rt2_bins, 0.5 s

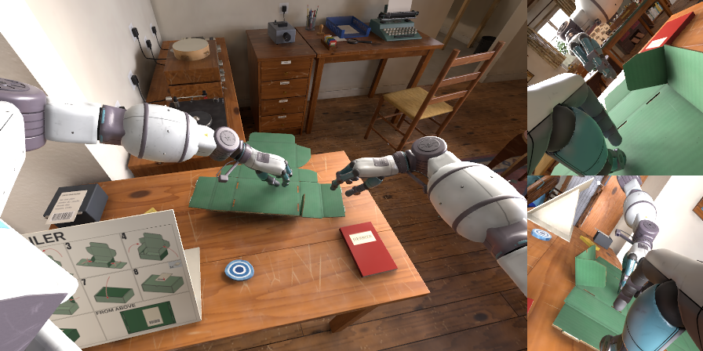R 721 34 840, -19 42 -89, -38 81 46, 23, tips 21 30 153, 22 91 155, 9 54 92. L 673 237 808, 29 -22 -93, -32 89 -32, 0, tips 20 -44 153, 24 -71 155, 8 -55 93. Base. Head 29 49. Camera 182 36 1440, 58 32 -75, 48 -88 0

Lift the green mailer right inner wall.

0 128 128 113 128 128 128 196 128 127 128 128 128 128 128 128 128 128 128 128 128 128 128 222 127 127 128 128 128 128 128 128 128 128 128 128 128 128
